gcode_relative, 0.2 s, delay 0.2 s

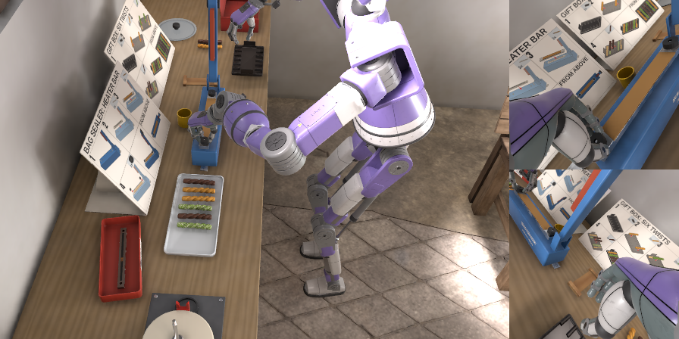R 372 -452 923, 0 0 -100, 94 35 0, 34, tips 16 22 124, 24 71 125, 6 71 125, -10 40 66. L 503 31 861, 0 1 -100, -89 45 0, 17, tips 20 -27 124, 24 -58 126, 7 -59 125, -10 -42 56. Base. Camera 415 1246 2032, -5 -68 -74, -100 3 4

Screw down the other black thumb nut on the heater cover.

T1 G91 G1 X0.0 Y0.0 Z0.0 A0.0 B0.0 C0.0 S33.8
T2 G91 G1 X-0.3 Y0.3 Z0.0 A0.0 B0.0 C-2.9 S1.2
T2 M100 (thumb) -1.8 -0.4 -0.1
T2 M100 (index) 0.6 -1.6 0.2
